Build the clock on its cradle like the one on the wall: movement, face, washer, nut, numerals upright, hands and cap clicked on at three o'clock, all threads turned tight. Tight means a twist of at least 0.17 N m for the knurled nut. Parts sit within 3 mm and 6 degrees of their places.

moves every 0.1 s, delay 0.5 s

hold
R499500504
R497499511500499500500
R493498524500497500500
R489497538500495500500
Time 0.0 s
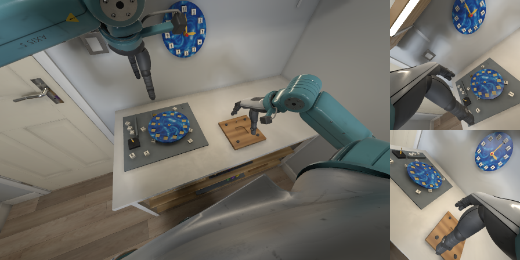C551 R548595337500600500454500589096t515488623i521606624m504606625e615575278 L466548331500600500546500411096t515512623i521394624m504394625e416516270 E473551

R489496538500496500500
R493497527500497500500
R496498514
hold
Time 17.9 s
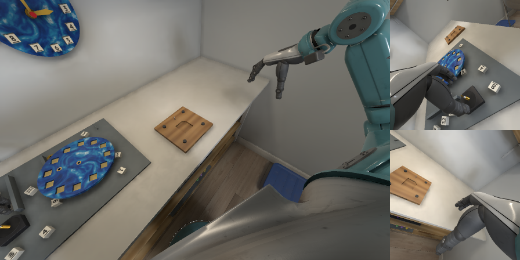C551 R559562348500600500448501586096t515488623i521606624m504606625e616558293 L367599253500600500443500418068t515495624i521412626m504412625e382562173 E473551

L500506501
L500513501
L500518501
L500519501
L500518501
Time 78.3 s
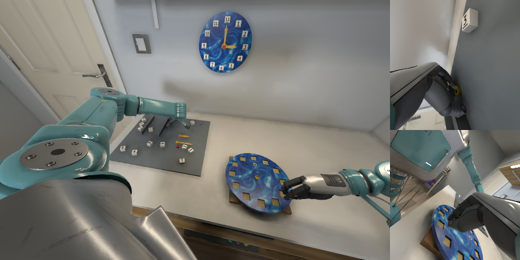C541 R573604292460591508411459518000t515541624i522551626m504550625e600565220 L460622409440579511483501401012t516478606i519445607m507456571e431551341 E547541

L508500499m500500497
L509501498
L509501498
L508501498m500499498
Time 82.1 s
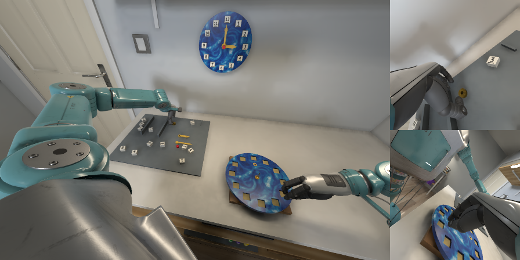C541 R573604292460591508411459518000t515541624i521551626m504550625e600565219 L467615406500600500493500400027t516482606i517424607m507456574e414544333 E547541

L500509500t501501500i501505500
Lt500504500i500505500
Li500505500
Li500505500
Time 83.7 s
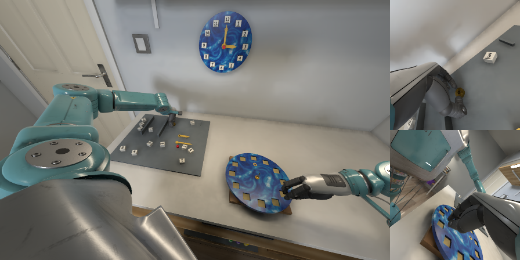C541 R573604292460591508411459518000t514540624i521550625m504550624e600565219 L469615404500600500493500400015t516481606i519445608m507456574e414543333 E547541

L548499454500504500500t501495500
L548501453499504500500t501495500
L547500454499503500500t500495500
L547500454500503500500t500495500e546509515
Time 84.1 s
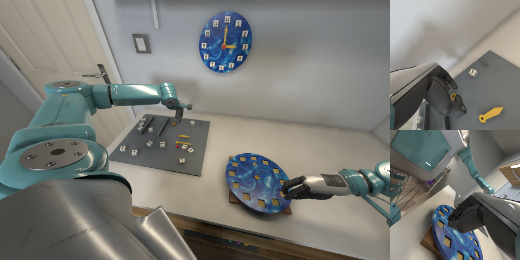C541 R573604292460591508411459518000t515541624i521551625m504550624e600565220 L487603385500600500488500401010t516478606i519448608m506456574e416543335 E547541

L548500454500504500500t500495500e552508513
Rt501503500i499497499 L548500453499504500500t500495500e556507510
L547501453499503500500t500495500e559508506
L547500454500503500500t500495500e562509500
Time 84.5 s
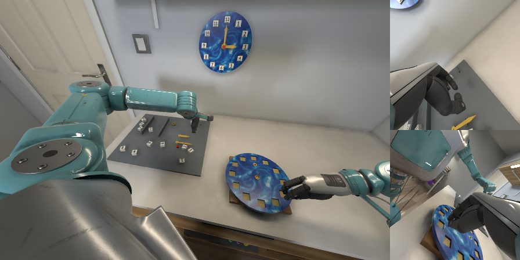C541 R573604292460591508410459518000t515541624i521551625m504550624e600565219 L508603365500600500483500401003t518471607i519449608m506456574e430546341 E547541

L547500454500503500500t500495500e563509494
L548500454500504500500t500495500e563508488
L546500454500504500500t500495500e560507483
Ri500497499 L541501459500503500500t500499499i500502499e553499482
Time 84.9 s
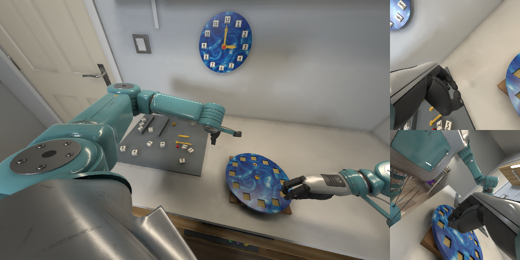C541 R573604292460591508410459518000t515541624i521551625m504550624e600565219 L528602345500600500478500402000t517465607i519449608m506456574e454550346 E547541

L534502466500502499500t501498498i501503498m500500498e543493483
L522506479500502499500m500500497e526496488
L510508490m500500497
L503506497i500502499m500500497
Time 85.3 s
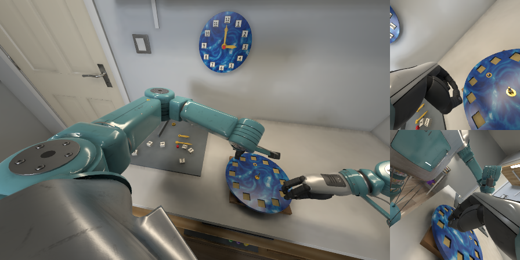C541 R573604292460591508411459518000t515541624i521551625m504550625e600565220 L546603327500600500474500403000t517461607i519448608m506456574e481553341 E547541

Lt500498499m500500497
hold
hold
Lm500500499
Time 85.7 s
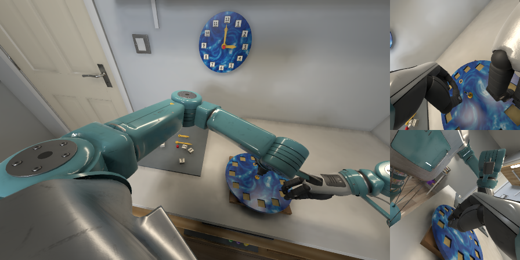C541 R573604292460591508411459518000t515541624i521551625m504550625e599565220 L559604315500600501471500404000t518460607i520449608m506456572e494552335 E547541

hold
hold
L496495504t500500499i500499499
L490491510500501500500t499509501i498489501m500500502
L478492522500502500500t498517502i498479501m500501504
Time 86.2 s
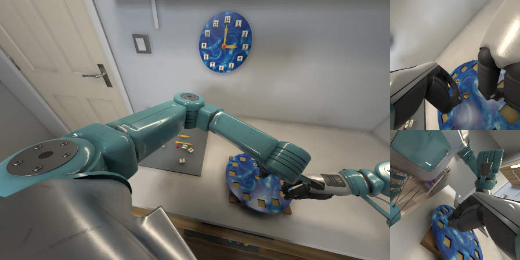C541 R573604292460591508411459518000t515541624i521551625m504550625e600565220 L559605315500600500471500404000t518460606i519449608m506456568e494553335 E547541

L466497533499503500500t499520500i497477500
L457499543499504500500t499515500m500501503e439491521
L453500547500505500500m500499503e431489517
L451500548500505501500t500502500i500498500m500499502e428491509
Rt500503499 L451500548500504501500t500500499e429493501
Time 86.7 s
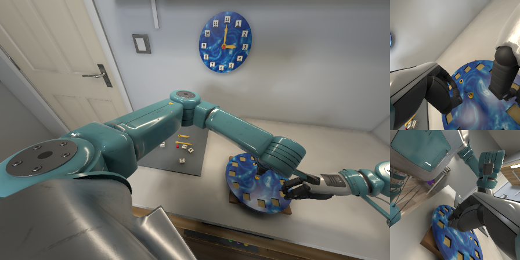C541 R573604292460591508411459518000t515541624i521551625m504550625e599565220 L552603321500600500469500405010t517471608i518435609m506457571e487551339 E547541

L451500548500504500500e430491494
L451501548500504500500
L451500549500504500500
L451500549500504500500
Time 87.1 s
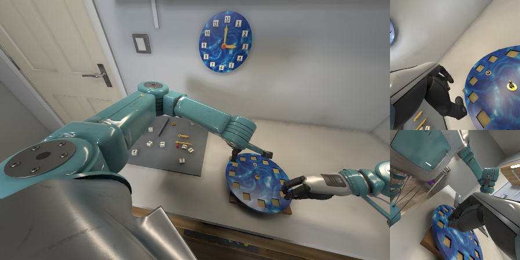C541 R573604292460591508411459518000t515541624i521551625m504550625e600565219 L532603341500600500462500407026t516482607i516424608m506456574e459547346 E547541

L451500548500505500500
L451500548501505500500
L451500549501504500500
Rt501502499 L451501548500504500500
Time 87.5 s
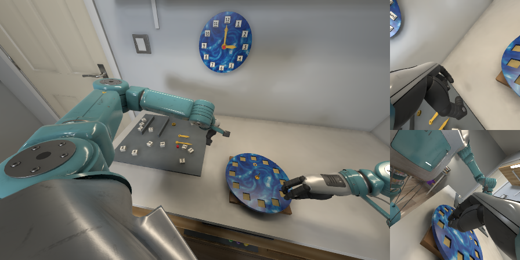C541 R573604292460591508411459518000t514541624i521551625m504550625e600565219 L514603360500600499457500410026t516481606i516424608m506456574e430544341 E547541

L451506548500505500500
L453512547501505500500
L458522542501504500500
L466529533500503501500
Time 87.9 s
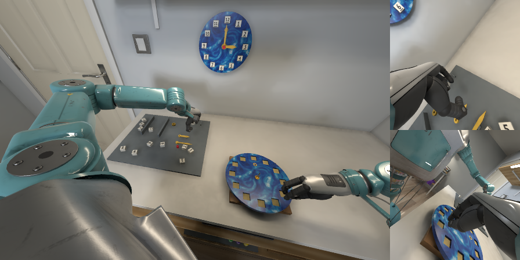C541 R573604292460591508411459518000t514541624i521551625m504550625e600565220 L493603381500600500451500413026t516481606i516424608m506456574e413542333 E547541

L479524520500502501500
L490515509
L497507503
L500502501501500500500
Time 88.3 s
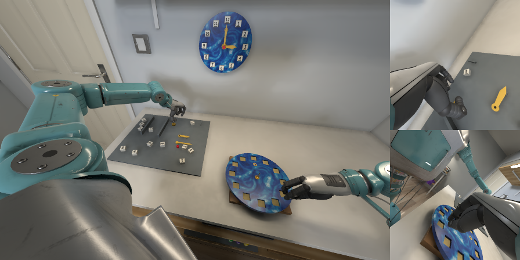C541 R573604292460591508411459518000t515541624i521551625m504550625e600565220 L471610402501600499445500416026t516481606i516424608m506456574e410541330 E547541

hold
hold
hold
L500506497
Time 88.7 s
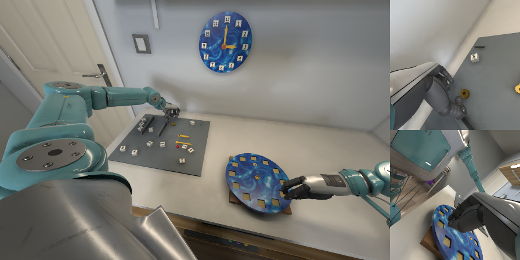C541 R573604292460591508411459518000t515541624i521551625m504550625e600565220 L467615406500600499444500417026t516481606i516424608m506456574e413543332 E547541

L501511495500499500500
L501514496
L500515497500499501500
L500512498
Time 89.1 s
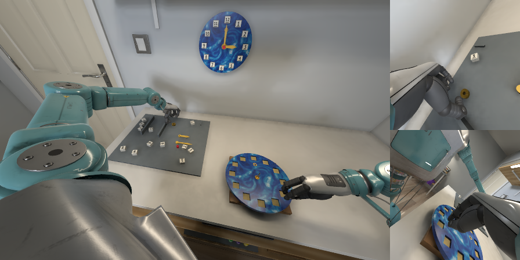C541 R573604292460591508411459518000t515541624i521551625m504550625e600565220 L467616406500600500444500417026t516481606i516424608m506456574e412543332 E547541

L500509499
hold
L500502500
hold
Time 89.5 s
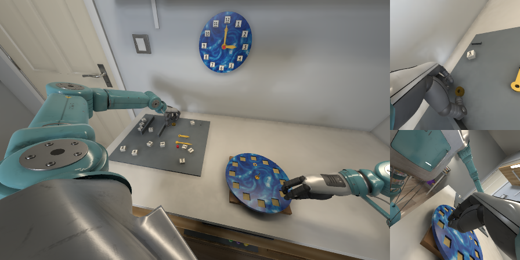C541 R573604292460591508411459518000t515541624i521551625m504550625e600565220 L467621404500600500445500416026t516481606i516424608m506456574e413544332 E547541

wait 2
Lt501496500i500505500
L500501500
Rt501503499
Lt500498500i500504501
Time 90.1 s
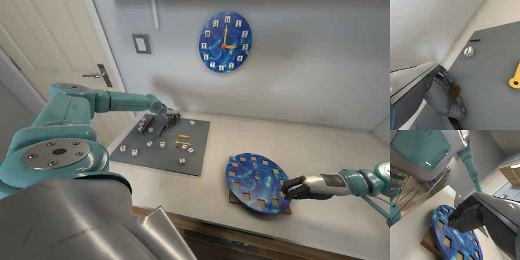C541 R573604292460591508411459518000t515541624i521551625m504550625e600565220 L467623404500600500445500416026t516481606i517425607m506456574e414544333 E547541

Li500504501
Lt500501500i501504501
Lt500504500i501505500
Li501505500
Li500505500
Li500504500
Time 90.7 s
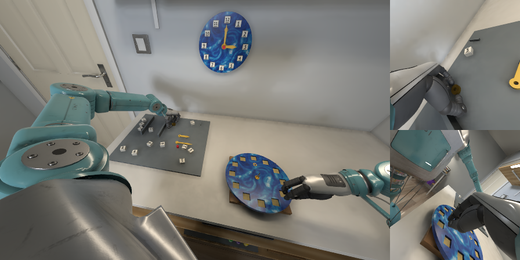C541 R573604292460591508411459518000t515541624i521551625m504550625e600565220 L467623404500600500445500416019t517477606i517430607m506456574e414545333 E547541

Li500504500
Li500504500
Li500504501
Li500504501
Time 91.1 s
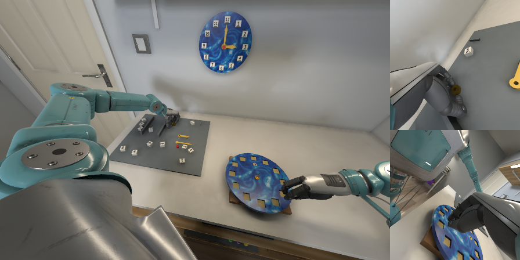C541 R573604292460591508411459518000t515541624i521551625m504550625e600565220 L467623404500600500445500416019t517480606i518436607m506456574e414545333 E547541

Li500504500
Li501505500
Li501505500
Lt499499500i500501500
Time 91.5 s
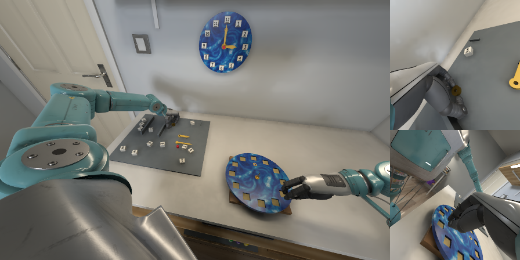C541 R573604292460591508411459518000t515541624i521551625m504550625e600565220 L467623404500600500445500416017t517481606i518440607m506456574e414545333 E547541

Lt500497500i500501499m500500499
Lt500495499i500502498m500500497
hold
L500500500t501496499i501504499m500500497
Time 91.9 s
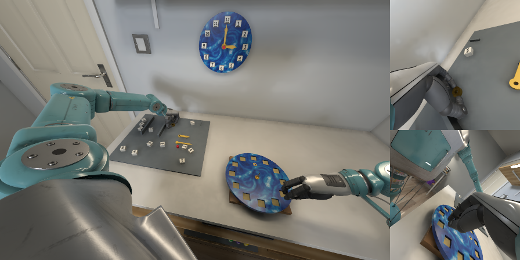C541 R573604292460591508411459518000t515541624i521551625m504550625e600565220 L467623404500600500445500416016t517481606i519444608m506456574e414545333 E547541

L500498500t500497499m500500497
L500496500i501505498m500500497
Ri500498499 L500494501t499499499i500504498m500500497
L500491501t499500499m500500497
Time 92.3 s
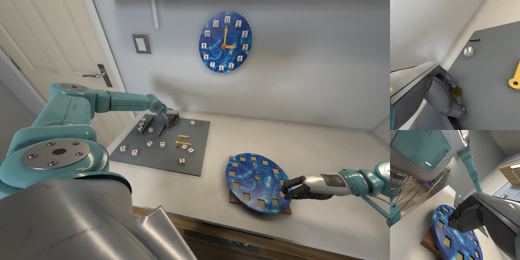C541 R573604292460591508411459518000t515541624i521551625m504550625e600565220 L467623404500600500445500416013t517479607i519444607m506456572e414545333 E547541

L500490500i500503498
L500491500i501504498m500500499
L500492500
L500494500
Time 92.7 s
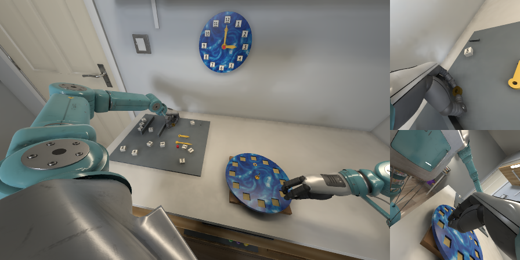C541 R573604292460591508411459518000t515541624i521551625m504550625e600565219 L467622404499600500445500416013t517478607i519443609m507456569e413544332 E547541

L500496500
hold
Lt500499500m500500501
hold
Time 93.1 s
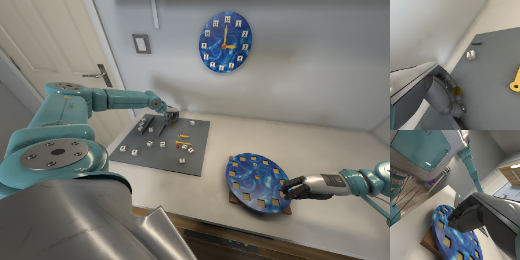C541 R573604292460591508411459518000t515541624i521551625m504550625e600565220 L467618404499600500445500416013t517479606i519444608m507456567e412543332 E547541

hold
hold
L503493497
L509486492500499500500
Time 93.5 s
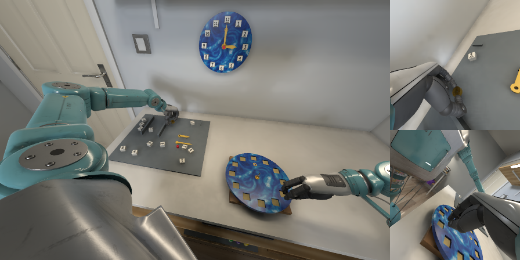C541 R573604292460591508411459518000t515541624i521551625m504550625e600565220 L467617404499600500445500416013t517479606i519444608m507456567e412543332 E547541

L521474481500498500500
L532467469499497500500
L542473460500496500500
L547485456500496500500
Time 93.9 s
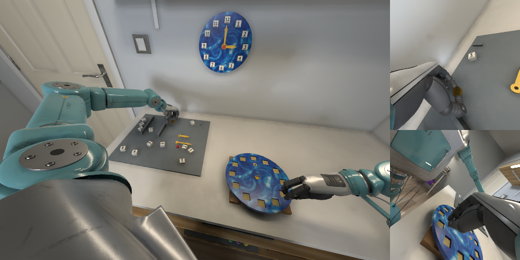C541 R573604292460591508411459518000t515541624i521551625m504550625e600565219 L468616404499600500445500416014t517479607i519444608m507456567e411543331 E547541

L549494454500496500500t500498499
L549499454499496500500t501497499m500500499
Ri500497499 L549501454499495499500i501505498m500500498
L549501454499495499500i501505497m500500497e537509520
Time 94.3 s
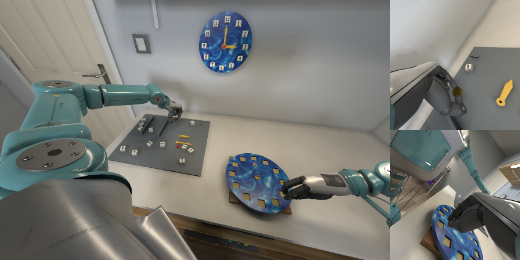C541 R573604292460591508411459518000t515541624i521551625m504550625e600565220 L481604392499600500449500414014t517479607i519444608m507456567e410541330 E547541

Rt501503499i499497499 L549500454500496500500e545509521
Ri499497499 L549499454500496500500m500499498e552511519
L549500453499496500500m500499498e559512516
L549500453499496500500e564511512
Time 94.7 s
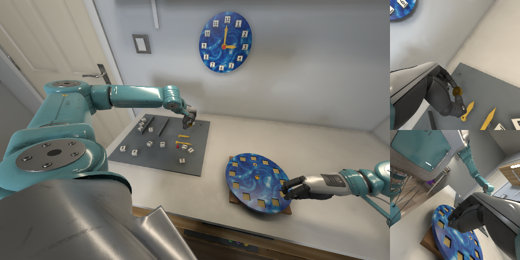C541 R573604292460591508411459518000t515541624i521551625m504550625e600565220 L499603374499600500454500411013t517478607i519444608m507456567e419544336 E547541

L549500454500496500500e568511506
L549500454500496500500e571511498
L548500454500496500500e571510491
L547501454500496500500e569509484
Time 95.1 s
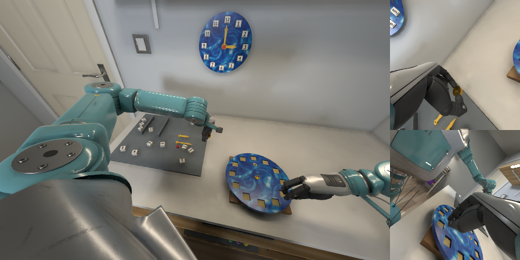C541 R573604292460591508410459518000t515541624i521551625m504550625e599565220 L520603354500600500460500408013t518478607i519444608m507456564e441549344 E547541

Rt500503499 L543501459500497500500e561508480
L536502466500497500500e549501480
L523505478e531496486
L511507489e514496494
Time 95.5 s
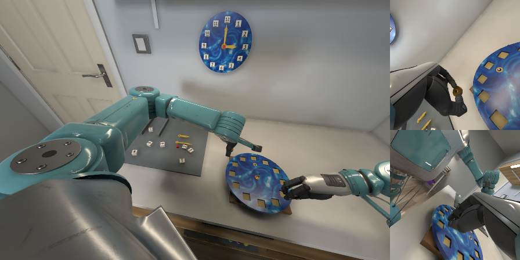C541 R573604292460591508410459518000t515541624i521551625m504550625e600565220 L541603334500600500465500406013t518478607i519444608m507455563e471553344 E547541

L503506497e504499499
Lt499499499i500504498
Lt499500499i500503499m500500502
Lm500501503
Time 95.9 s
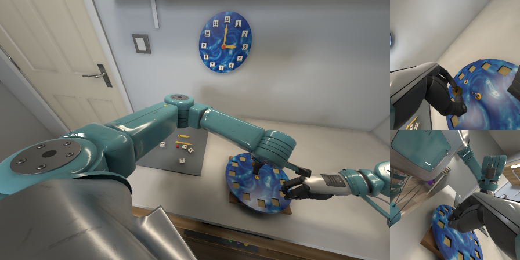C541 R573604292460591508411459518000t514541624i521551625m504550625e599565220 L559604318500600500471500404013t518478607i519444608m507455563e492554336 E547541

Li501503498m500501504
hold
hold
R500504500 L500504499
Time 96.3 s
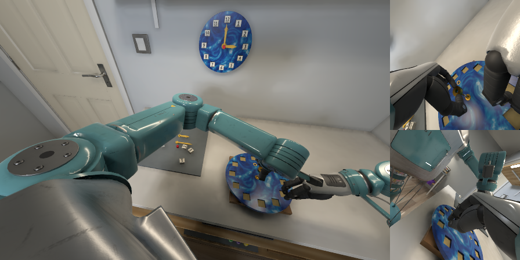C541 R573604292460591508411459518000t514541624i521551625m504550625e600565219 L559605317500600500470500404013t518478607i519444608m507455563e493553336 E547541

R500507500 L500508499
R500510499 L500510499
R500511499 L500511499501499499500
R500511500 L499512499
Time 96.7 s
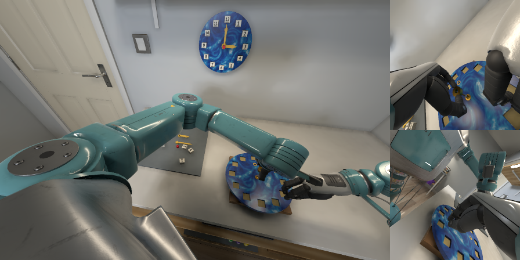C541 R573604292460591508411459518000t514541624i521551625m504550625e600565219 L559605317500600500470500404014t517479607i519444608m507456567e493553336 E547541

R500511500i500498499 L500512500
R500510500 L500510501
R500509500 L500509500
R500506500 L500507500
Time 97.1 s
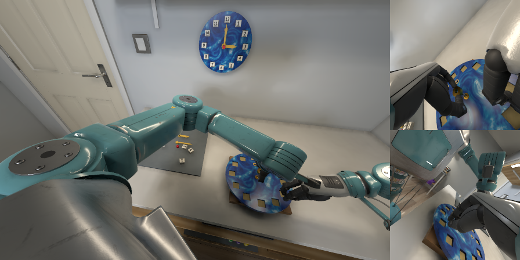C541 R573607292460591508411459518000t514541624i521551625m504550625e599567220 L559608316500600500470500404014t517479607i519444608m507456567e493556335 E547541

R500506500t501505499i499495499m500498500 L500505500
R499506500499501500500t502512495i499489496m500495498
Rt502518492i498484493m501493496
hold
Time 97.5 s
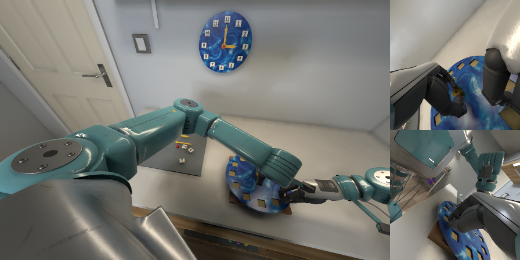C541 R573611292460591508411459518000t515542623i521551625m504550625e598568220 L559613316501600501471501404014t517479607i519444608m507456567e493558334 E547541

Rt502515493i498486494m501494497
Rt501507496i499492496m500497498
Rt500499499i499497499m499500500
Rt500499500
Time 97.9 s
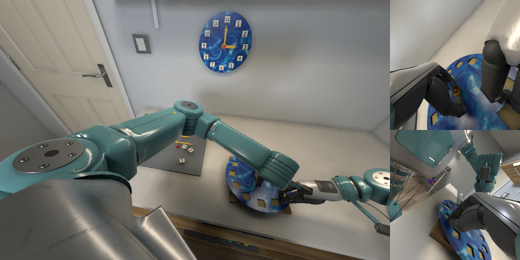C541 R573612292460591508411459519000t515545622i522551626m504549625e598569220 L559615316501600501471501404014t517479606i519444608m507456567e493559334 E547541

Rt501508497i497492497m500497499
Rt502515494i497486494m501494497 L500500500500502500500
L501500500500510500500t499498500i500503499
Rt503515494 L502501500500521500500e486491509
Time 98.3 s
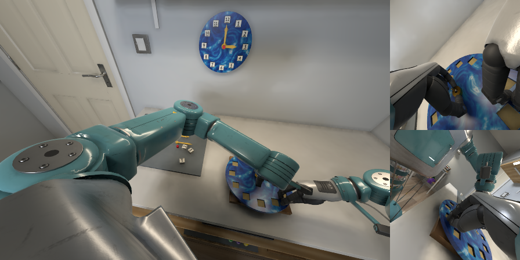C541 R573612292460591508411459519000t515546621i524550625m504549624e597569220 L559615316501600501471501404014t517479606i519444608m507456567e493559334 E547541

Ri495491495 L503501500499537500500t500498499
L504501499499551501500m500500499
Ri495492496 L504500498500557501500i501504498e463483517
L504500497500557500500t499498499i501505498m500499498e470480513
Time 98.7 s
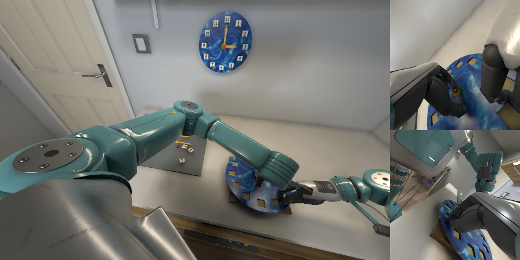C541 R573612292460591508411459519000t514548621i525547624m504549624e597569220 L559615316501600501465501406013t517478607i519444608m507456567e491559335 E547541

Ri497490495 L503500497499551499500t499497499m500499498e480479509
Ri498489495 L502500497499544500500i501506497m500499498
Rt503506498i499494498m500496499 L501500497499539500500t500496499m500500498
Rt502498500i500500501m500499500 L501500498499536500500
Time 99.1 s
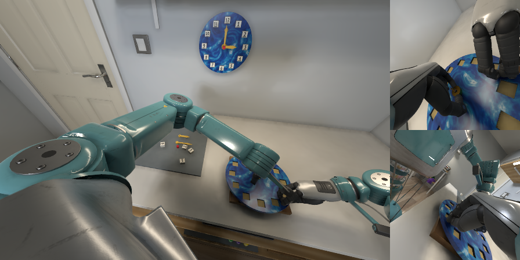C541 R573613292460591509411459519000t514549621i523546624m504550624e597569220 L561615316499600500420500439012t518478606i519444608m507456567e479553342 E547541

Rt500494501i499503501m499500501 L501500498499534499500
Rt500494501 L502500497500533499500
L501500496500535500500e508527495
Rt501499500i500501500 L500500496500541500500e514535491
